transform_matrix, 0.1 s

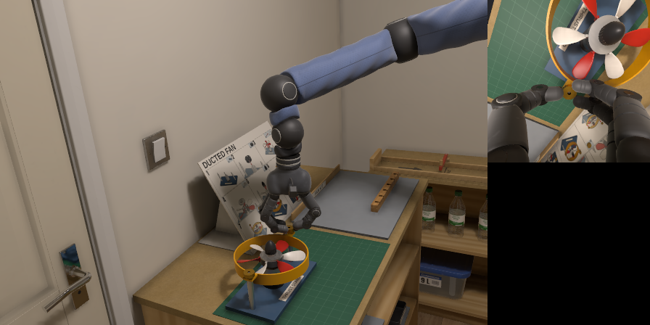R 745 -178 109, 4 1 -100, 92 40 4, 14, tips 0 -20 158, 15 14 159, -15 18 160. Base. Camera 359 820 705, 42 -84 -35, -91 -41 -10
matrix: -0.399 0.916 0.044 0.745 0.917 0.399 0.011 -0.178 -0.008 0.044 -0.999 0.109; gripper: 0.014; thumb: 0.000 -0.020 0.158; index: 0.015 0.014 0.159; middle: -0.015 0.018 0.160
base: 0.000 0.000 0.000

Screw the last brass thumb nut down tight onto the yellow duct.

matrix: -0.001 0.999 0.047 0.746 1.000 0.001 -0.004 -0.177 -0.005 0.047 -0.999 0.108; gripper: 0.000; thumb: 0.000 -0.018 0.157; index: 0.015 0.013 0.159; middle: -0.015 0.016 0.159
